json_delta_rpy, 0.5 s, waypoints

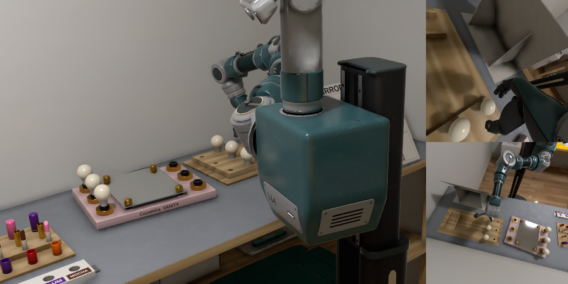R -130 -693 117, 17 -18 -97, -66 71 -24, 60, tips 15 9 125, 24 84 125, 7 84 126, -10 40 66, -21 39 60. Base. Camera 510 845 677, -31 -90 -32, -94 34 -7

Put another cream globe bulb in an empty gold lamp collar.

{"arm": {"position": {"x": 4.7, "y": -0.6, "z": -50.9}, "rotation": {"roll": 0.0, "pitch": 0.1, "yaw": -0.1}, "thumb": {"thumb_x": 0.1, "thumb_y": 0.1, "thumb_z": 0.0}, "index": {"index_x": 0.1, "index_y": 0.2, "index_z": 0.0}, "ring": {"ring_x": 0.0, "ring_y": -0.1, "ring_z": -0.1}, "little": {"little_x": 0.2, "little_y": 0.1, "little_z": 0.0}}}
